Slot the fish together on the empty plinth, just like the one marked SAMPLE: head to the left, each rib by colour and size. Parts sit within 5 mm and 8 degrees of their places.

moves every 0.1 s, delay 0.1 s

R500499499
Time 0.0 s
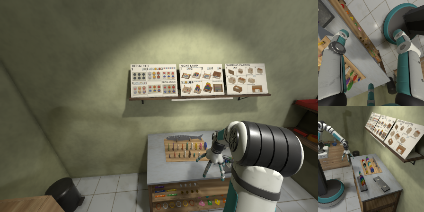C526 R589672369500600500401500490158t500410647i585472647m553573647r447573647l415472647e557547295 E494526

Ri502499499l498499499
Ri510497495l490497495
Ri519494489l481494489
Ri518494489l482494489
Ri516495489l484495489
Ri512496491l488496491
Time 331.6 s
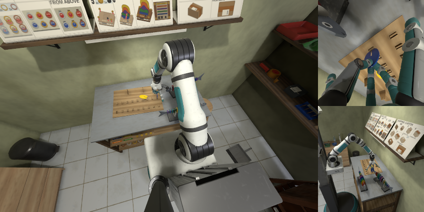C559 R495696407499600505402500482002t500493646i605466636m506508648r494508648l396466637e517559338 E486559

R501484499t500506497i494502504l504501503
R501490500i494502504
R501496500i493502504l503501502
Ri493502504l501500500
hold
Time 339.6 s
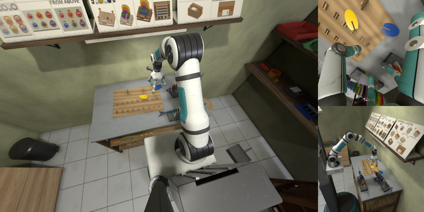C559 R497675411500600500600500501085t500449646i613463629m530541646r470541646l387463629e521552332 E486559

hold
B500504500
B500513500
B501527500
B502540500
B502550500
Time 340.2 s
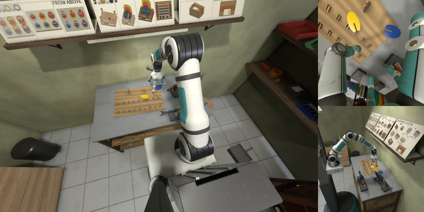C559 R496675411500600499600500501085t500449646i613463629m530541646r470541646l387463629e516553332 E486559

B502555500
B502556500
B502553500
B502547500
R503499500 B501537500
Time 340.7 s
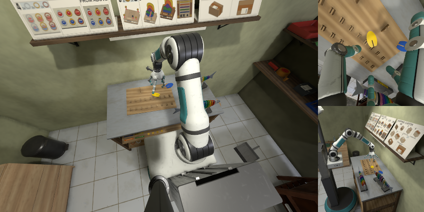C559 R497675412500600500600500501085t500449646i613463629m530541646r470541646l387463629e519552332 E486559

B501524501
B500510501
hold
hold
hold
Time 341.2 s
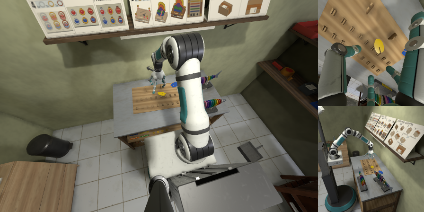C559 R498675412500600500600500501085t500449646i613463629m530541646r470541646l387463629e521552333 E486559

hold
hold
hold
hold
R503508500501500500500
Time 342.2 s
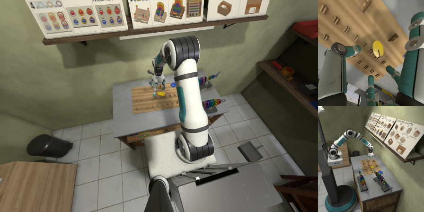C559 R499690414499600503600500501085t500449646i613463629m530541646r470541646l387463629e520560339 E486559

R505538503504500501500
R504533502504500501500
R503527501
R502523499502500500500
R501520499502500500500
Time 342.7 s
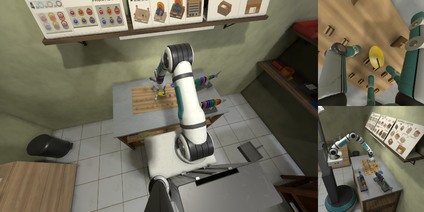C559 R501709415498600509600502501085t500449646i613463629m530541646r470541646l387463629e519569346 E486559

R501518499
R501513500
R501509500
R500504503
R499501506
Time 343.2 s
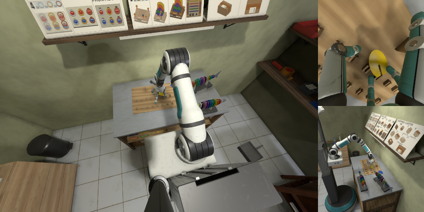C559 R501717416498599510600501501085t500449646i613463629m530541646r470541646l387463629e518574349 E486559

R499500508
R500500508
R500501507
R499502507
R499501507
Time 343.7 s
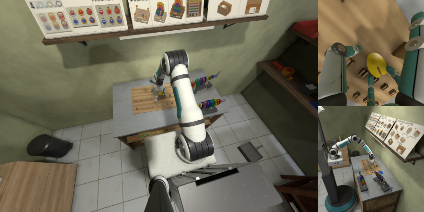C559 R500718420498599510600502501085t500449646i613463629m530541646r470541646l387463629e518578351 E486559

R500500507
R500500506
R500499504
R501493501
R502487499
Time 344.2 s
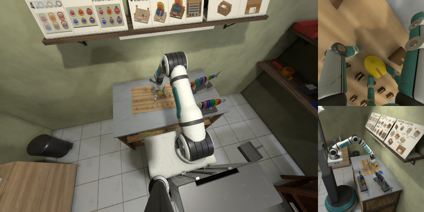C559 R499718423498599510600501501085t500449646i613463629m530541646r470541646l387463629e518579351 E486559

R503484501497501500500
R504486504494502500500
R506493504493503499500
R507499501494504499500
R505501499
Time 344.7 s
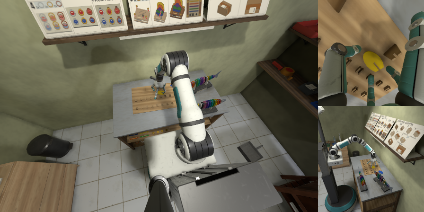C559 R501713425500600502600500498085t500449646i613463629m530541646r470541646l387463629e519579352 E486559

R503500499499501500500
hold
hold
hold
R503502499500495500500
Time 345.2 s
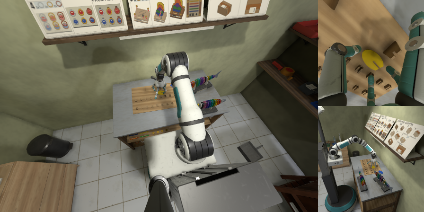C559 R502713424500600500600500496085t500449646i613463629m530541646r470541646l387463629e520580352 E486559

R506505498500489500500
R507506497500487500500
R507506497500489500500
R504507498500493500500
R502508499
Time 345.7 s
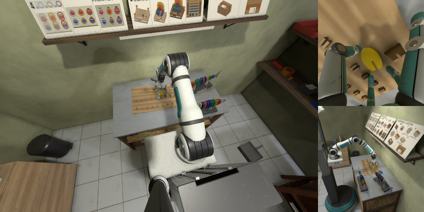C559 R505717424500600500599500515085t500449646i613463629m530541646r470541646l387463629e520582353 E486559

R501507500
R501505500
R501503499
hold
hold
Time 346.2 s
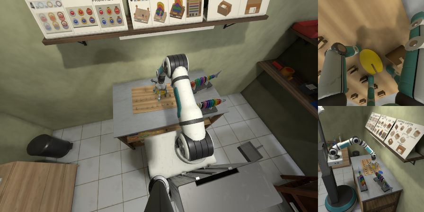C559 R505720424500600500599500515085t500449646i613463629m530541646r470541646l387463629e520584354 E486559

R500500499t500503500m498497500r502497500
Ri499500501m498498500r502498500l501500501
Rt500507499i495501504m496495499r503495499l503501503
R501500499t500509498i494502505m494493499r505493499l507502506
R500500499500499500500t500509498i494502505m495493499r505493499l507503507
R500499500500497500500t500497501i503499497m501501501r499502501l498499498
R499499500t500493502
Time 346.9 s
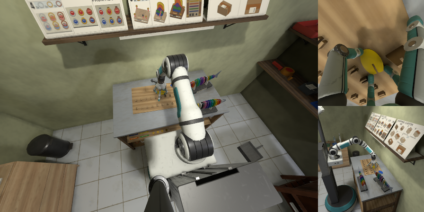C559 R504720424501600500599500516068t500459645i607465634m525534645r475535646l393465634e520584354 E486559

R500500500500499501500t500491502r497505501l496499496
Rt500496501l497499497
Rm502502500r498503501l497500497
R501500499500500500500t500501500m502503501l497499497
Rm502503501l496499496
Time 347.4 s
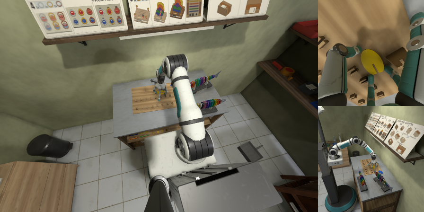C559 R504720424500600500598500518079t500451647i612463629m528538646r472538646l390464632e520584354 E486559

Rr498502501l497499498
hold
Rl498499498
Rm501501500
hold
hold
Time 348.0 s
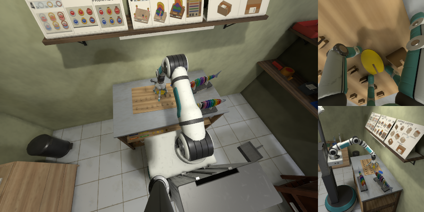C559 R504719424500600500598500518079t500452647i612463629m528539647r472539647l387463629e520584354 E486559

R501500500500506500500t500502500m500499500r500499500
R501500500500511500500t500506499i499500501m497496499r503496499l501501501
R501500501500512501500t500509498i497501503m495493499r505493499l504502504
R501500501500511501500t500510497i495502505m494493498r505492498l506502506
R501499500500507500500t500498501i501500499m501501501r499501501l499499499
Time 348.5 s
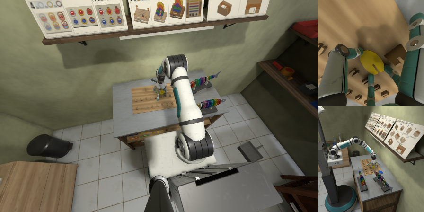C559 R504720425500600500600500502067t500460645i610464631m525534646r475534646l390465632e520585354 E486559

Rt500494502r498503501
Rt500492502m503505501r498504501
Rt500493501m501502500r499502500
Rt500494501l499500499
hold
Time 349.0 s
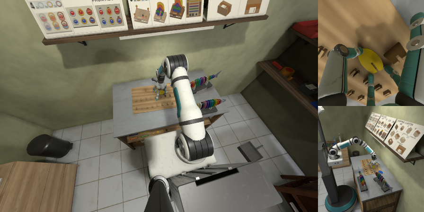C559 R504719425500600500600500499075t500454646i612464629m527537647r473537647l388463630e520584354 E486559

R501499499
Rl498500498
hold
Rt500499500
Rt500500501l497499497
Rt500501500
hold
Rt500501500l498499498
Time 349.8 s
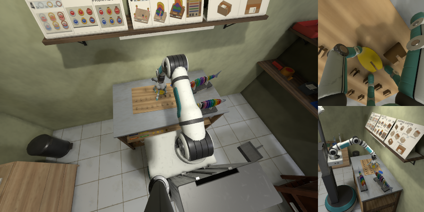C559 R504719425500600500600500500076t500453647i612464629m527537647r473537647l388464630e520584354 E486559

R501499499t500497500m502503500r498503500
R501497499
R500496500501501500500t500497499l500500499
R497496500501504500500
R496497500500505500500t500501500
R496498501l497499497
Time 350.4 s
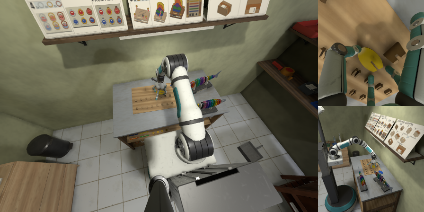C559 R503718425500600500600500495083t500450646i612464629m529540646r471540647l390464632e519583354 E486559

R497501500l496499496
R499503499l496499496
R501503499l496499496
R501502500
R499501499500499500500
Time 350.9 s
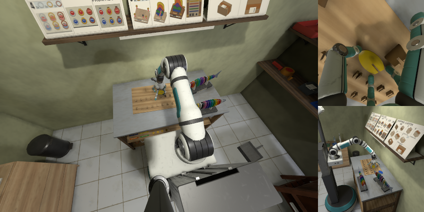C559 R502720425500600500600500495082t500451647i612464629m529540646r471540647l389464631e519585354 E486559

R496501498500496500500
R492501497500492500500
R489501495500489500500r500499500
R486501493500488501500t500499500
R484500492500489501500
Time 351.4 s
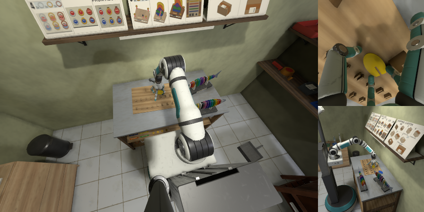C559 R497720423500600500600500510083t500451647i612464629m529541646r471541646l389464631e516585354 E486559

R481501492500491500500m500499500r500498500
R479501493
R480500495
R483500495m500498500
R488500496
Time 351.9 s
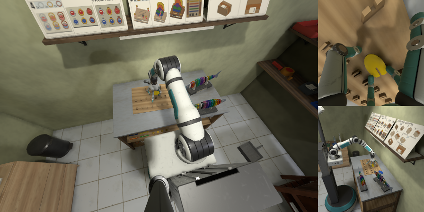C559 R486720421501600500598499518082t500452647i612464629m529540646r471540646l389464631e511585352 E486559

R494500498r501499500
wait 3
Rt500498500
hold
Rm499499501
Rt500500501
Rt500501500
hold
R501501499r500501500
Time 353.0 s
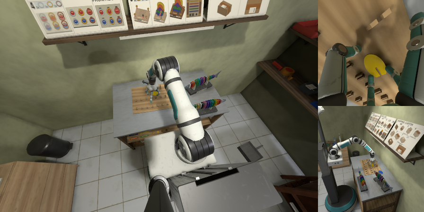C559 R485719420501600500598499518082t500451647i612464629m529540647r471540647l389464631e510585352 E486559

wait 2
R501499499t500503500m498497500r502498500l499499498
R502497499i500500501m498497499l499499499
R502494500t500507498i498500502m496494498r504495499l501500501
R504489500t500509498i494502505m495493498r505493499l504501503
R508483501t500500501i501500500m500501500r500499500l498499498
R512479502t500496501m502503501r499502501
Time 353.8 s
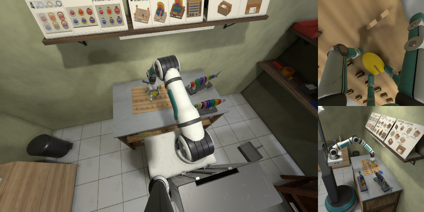C559 R486716420500600500598500518067t500459645i609464632m525534645r475534646l392465633e511582351 E486559

R512478502t500495501i504499497
R510480501500496500500
R506488501500479500500l499500499
R503495500500461500500
R501499500500452500500
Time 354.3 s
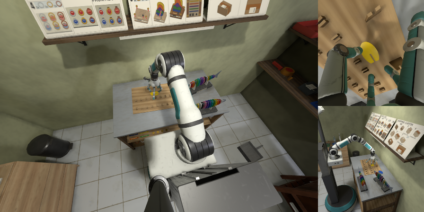C559 R490708422500600500592500539075t500454646i613463629m527537646r473537647l388463630e514577349 E486559

R501499500500451500500
R501499499500451500500
R501499499500451500500
R501499499500451500500
R501499499500451500500
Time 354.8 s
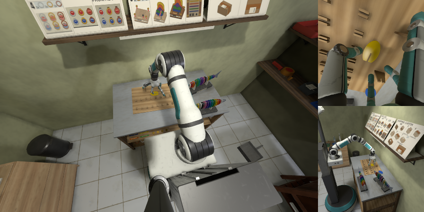C559 R490707422500600500522500598075t500454646i613463629m527537646r473537647l387463629e514577349 E486559

R501499500500451500500
R501499500500451500500
R501499499500451500500
R501499499500451500500
R501499499500452500500
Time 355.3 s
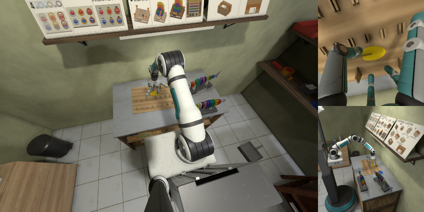C559 R490707422500600500434500575075t500454646i613463629m527537646r473537647l387463629e514577349 E486559

R501499499500452500500
R501499499500451500500
R501501499500454500500
R501510499500472500500
R501518500500491500500
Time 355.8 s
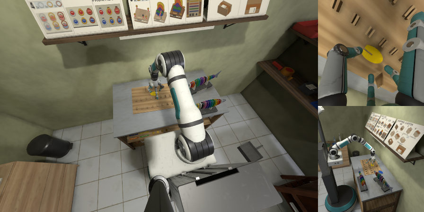C559 R490708422500600500400500497075t500454646i613463629m527537646r473537647l387463629e514578350 E486559

R501519500
R501515499
R502507499
hold
R501499499
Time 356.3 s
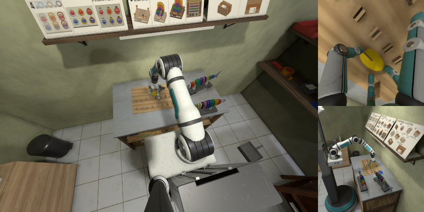C559 R490716422500600500400500494075t500454646i613463629m527537646r473537647l387463629e513583352 E486559

hold
hold
hold
R498502498500496500500
R495506497500493500500
R496507498500495500500
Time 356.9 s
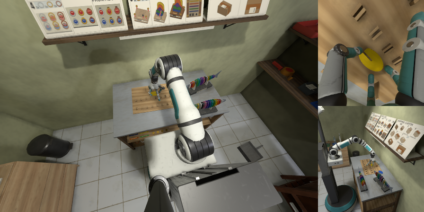C559 R489718421500600500401500489075t500454646i613463629m527537646r473537647l387463629e512584352 E486559

R499506499
R501503499
R501501499
R499501498500499500500
R496501498500497500500r499500500
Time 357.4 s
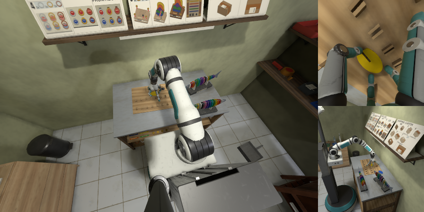C559 R488720421500600500401500487075t500454646i613463629m527537646r473536646l387463629e511585352 E486559

R492501497500496500500
R488500496500497500500r499502500
R483500495500498500500r499503501
R478500495
R475500494
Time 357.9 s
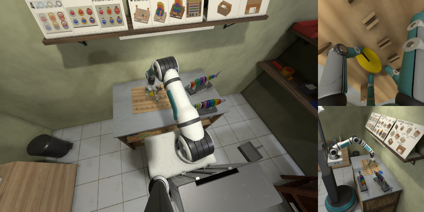C559 R480720419500600500402500482075t500454646i613463629m527536646r473536646l387463629e507586351 E486559

R474501494m500502501r500502501
R474501494
R474501493r499503501
R474501493
R474501494r499504500
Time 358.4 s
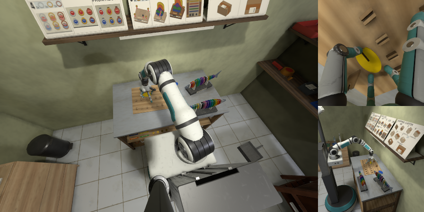C559 R465720417500600500402500482075t500454646i613463629m526536647r473536647l387463629e500589349 E486559

R474501494
R474501493m501503500
R474501493m501504501
R474501494m502504501
R475501494
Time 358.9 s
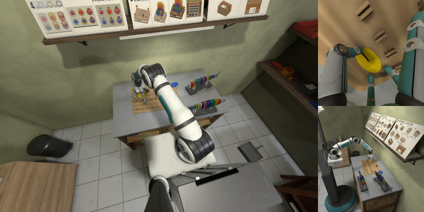C559 R451720414500600500402500482076t500454646i613463629m527537646r473539646l387463629e493593346 E486559

R476501494r500501501
R479501494r500500501
R482501495t500501501
R486501496
R491501497r499501500
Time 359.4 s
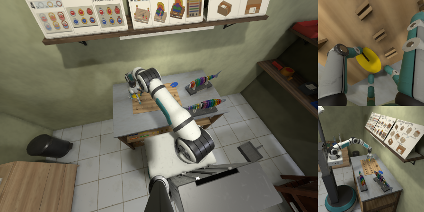C559 R440719412500600500402500482076t500454647i613463629m527537647r473538647l387463629e488597344 E486559

R496501497
Rm500501500r500499500
R500501498500500500500m499499500
Rt500501499m499498499
hold
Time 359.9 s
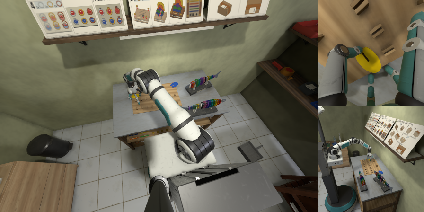C559 R438720412501600500402501482077t500454647i613463629m527539647r473537647l387463629e487598344 E486559

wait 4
Rt500502500
hold
hold
R496500498
R489500497
R483500496t500501500
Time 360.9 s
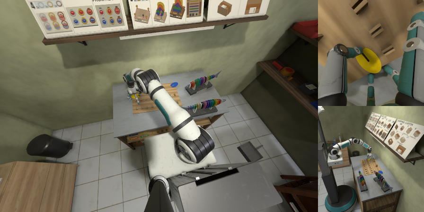C559 R437720411501600500402501482075t500455646i613463629m527537646r473537647l387463629e486600343 E486559

R480500495
R479500495
R479500495
R480500495
R482500495t500500501
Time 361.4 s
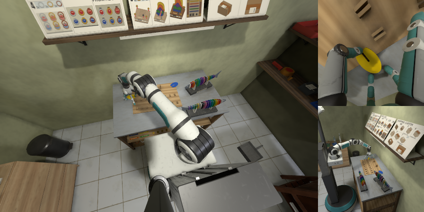C559 R425720409501600500402501482075t500455646i613463629m527537646r473537647l387463629e482607341 E486559

R485500496
R489500497500500502500
R492501497499500503500t500501500
R494502498499500503500
R496503498499500504500t500502499
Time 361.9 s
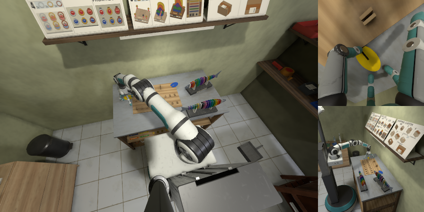C559 R418719408499600500402499482077t500452647i613463629m527537646r473537647l387463629e480612340 E486559

R496504497499500504500t500504499
R496503497500500503500t500502499
R496502496t500501500
R495502492
R493502489
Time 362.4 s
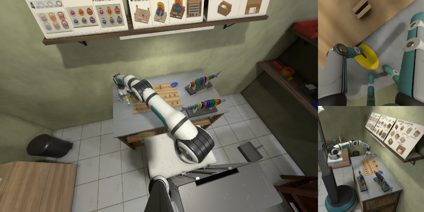C559 R415720407496600500402496482075t500454646i613463629m527537646r473537647l387463629e479611339 E486559

R492502486
R493502484t500500501
R495502486
R497502489
R499502493
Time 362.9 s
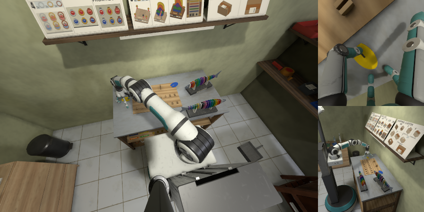C559 R411720401496600500402496481076t500454646i613463629m527537646r473537647l387463629e477608337 E486559

R500503495
hold
Rt500500501
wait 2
R501500498
R502498499
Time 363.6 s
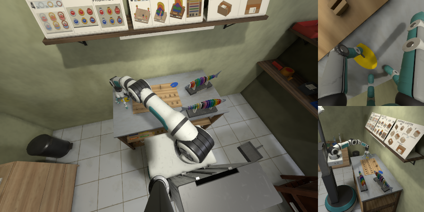C559 R411720400496600500402496482075t500455647i613463629m527537646r473537647l387463629e477608337 E486559

R503495500t500499500
R505493501
R510494504502501498500
R513497506505503496500
R509499503504502497500
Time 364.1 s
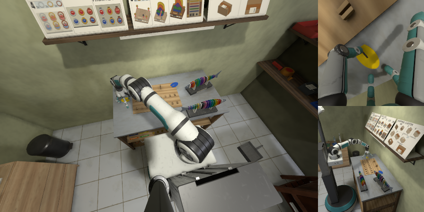C559 R415718402499600503401499484076t500454647i613463629m527537646r473537647l387463629e478604337 E486559

R503500500
hold
hold
hold
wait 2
R501502499500500501500
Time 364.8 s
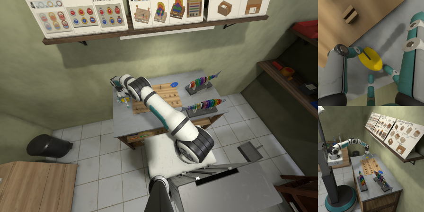C559 R415719402500600504401500484076t500454647i613463629m527537646r473537647l387463629e477604336 E486559

R502506499500500502500
R502506499
R501503499500499500500
R500501495500492500500
R500501490500485500500
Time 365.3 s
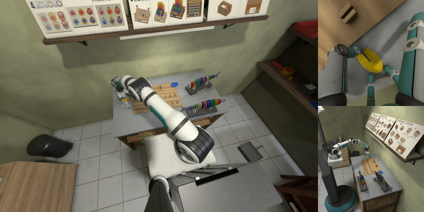C559 R415721401498600504402499479076t500453647i613463629m526537646r473537647l387463629e477605337 E486559

R501501485500483500500
R502501481500482500500t500502499m501500501
R504501477500481501500
R506501473499483500500m502501501
R507501470500490500500m504502501
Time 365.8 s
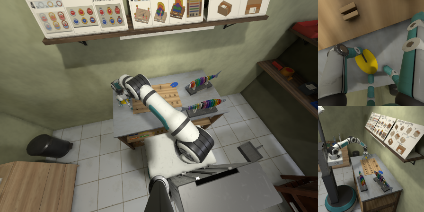C559 R416721391497600503415499448073t500455646i613463629m525536646r473537647l387463629e476596333 E486559

R507501468500496500500t500499500
R507501468m505502501
R507501470m505503501r501501499
R508501470
R509501471t500500501m504504502
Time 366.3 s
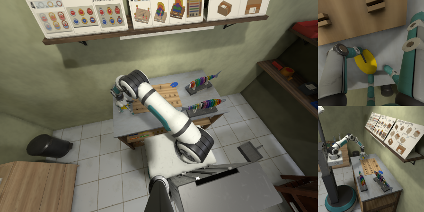C559 R419721375496600503416498445075t500454646i613463629m526536646r473537646l387463629e476585328 E486559

R509501471
R509501470r500500501
R509501470
R508501471m504504501
R508501473500497500500r500499500
